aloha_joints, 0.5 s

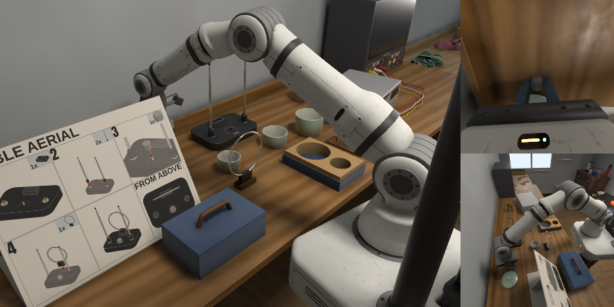R joints -21 54 70 0 55 95, 689 240 16, 0 0 -100, -96 -27 0, 28. Torso joints 536. Camera -292 651 652, 71 -48 -52, -56 -83 0
[-0.365, 0.949, 1.226, -0.004, 0.965, 1.667, 0.25, 0.536]

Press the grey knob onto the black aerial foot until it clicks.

[-0.365, 0.906, 1.223, -0.004, 1.012, 1.648, 0.00, 0.536]
